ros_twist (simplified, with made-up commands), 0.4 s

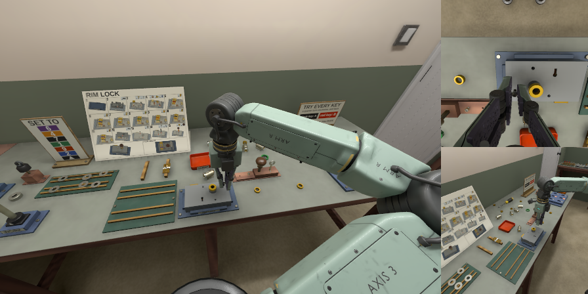R 568 -81 88, 1 -1 -100, 1 100 -1, 8. Base. Camera 241 -14 490, 78 -13 -61, -16 -99 0

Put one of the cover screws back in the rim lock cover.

twist: {linear: {x: -0.068, y: 0.071, z: -0.029}, angular: {x: 0.00, y: 0.00, z: 0.00}}
gripper: {position: 0.005}
cmd_vel: {linear: {x: 0.000, y: 0.000}, angular: {z: 0.000}}
